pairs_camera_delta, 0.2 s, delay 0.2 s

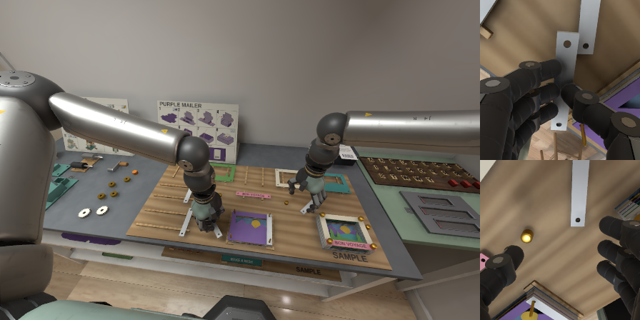R 233 143 601, 1 73 68, 69 49 -54, 68, tips 0 -43 145, 23 43 147, 0 42 147, -23 43 147. L -101 211 558, 0 73 68, 84 -37 40, 0, tips 0 10 145, 23 -8 147, 0 -8 147, -23 -8 147. Base. Camera 603, 0 -73 -69

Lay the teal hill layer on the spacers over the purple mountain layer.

R: position x=+87 y=-33 z=+51 rotation rx=-0.4 ry=+19.1 rz=+17.8 grip=+14 thumb thumb_x=+0 thumb_y=-7 thumb_z=+0 index index_x=+0 index_y=+6 index_z=+0 middle middle_x=+0 middle_y=+6 middle_z=+0 ring ring_x=+0 ring_y=+6 ring_z=+0 | L: position x=+29 y=-18 z=-6 rotation rx=+0.0 ry=+18.5 rz=+16.9 grip=-1 thumb thumb_x=+0 thumb_y=-8 thumb_z=-3 index index_x=+0 index_y=+5 index_z=-2 middle middle_x=+0 middle_y=+4 middle_z=-1 ring ring_x=+0 ring_y=+5 ring_z=-2 | base forward=+0 left=+0 turn_left=+0.0
